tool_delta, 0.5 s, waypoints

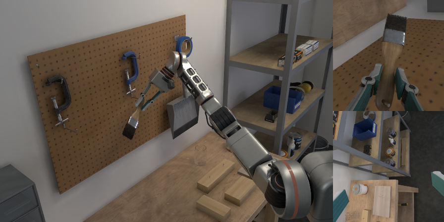R 926 525 1335, -5 73 68, 82 42 -40, 144. L -144 643 1369, -66 72 -19, -71 -69 -15, 26. Camera 1176, -2 44 90, 100 4 0

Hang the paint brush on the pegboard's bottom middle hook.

R500500500500500500501 L494486504514487465474
